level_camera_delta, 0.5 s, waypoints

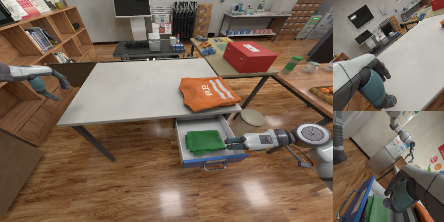R 320 523 231, -37 88 29, -93 -36 -9, 6, tips 22 45 153, 30 71 154, 6 71 154. L -508 337 418, 2 99 13, -12 14 -98, 53, tips 21 -21 154, 30 -95 155, 6 -95 154. Base. Head -6 49. Camera 1349, 0 75 66, 100 0 0

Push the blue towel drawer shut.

R487517446522509502499t500500501i500500500m500501500 L500500500499499500499t500500500i500499499m500500500 B501500500 E500500
